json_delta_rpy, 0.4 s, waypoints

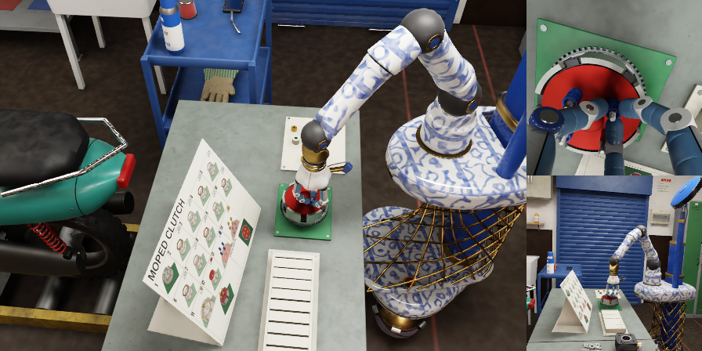R 485 136 91, -2 -2 -100, 50 87 -3, 11, tips 0 -15 147, 12 6 146, -10 6 146. Base. Camera 735 972 1212, -9 -64 -76, -99 15 -1

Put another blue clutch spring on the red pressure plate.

{"arm": {"position": {"x": -7.3, "y": -14.1, "z": 30.0}, "grip": 0.14, "thumb": {"thumb_x": 0.0, "thumb_y": -5.2, "thumb_z": -0.1}, "index": {"index_x": 4.9, "index_y": 2.5, "index_z": -0.1}, "middle": {"middle_x": -5.3, "middle_y": 2.9, "middle_z": 0.3}}, "base": {"forward": 0.3, "left": 0.0, "turn_left": 0.0}}
